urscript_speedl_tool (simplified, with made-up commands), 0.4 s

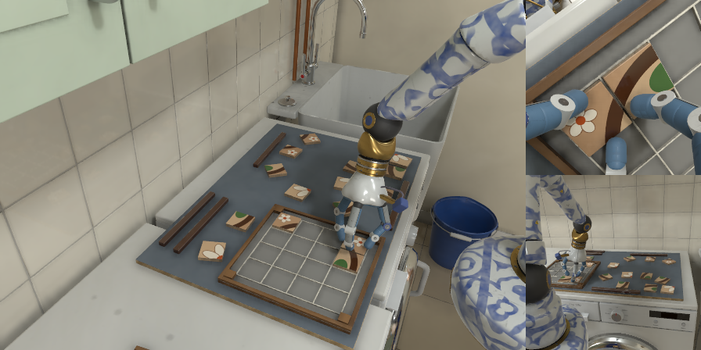R 199 605 675, -14 95 -29, -99 -14 2, 40, tips 0 -31 146, 21 12 145, -24 17 146. Base. Camera 651, 1 55 83, 100 -2 0

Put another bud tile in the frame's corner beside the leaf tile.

speedl(in_tool([0.000, 0.000, 0.001, 0.01, 0.00, -0.01]), a=5)
rq_move(156)
set_thumb([0.000, -0.025, 0.002])
set_index([0.026, 0.016, 0.005])
set_middle([-0.030, 0.017, 0.004])
set_base([0.000, 0.000, 0.000])
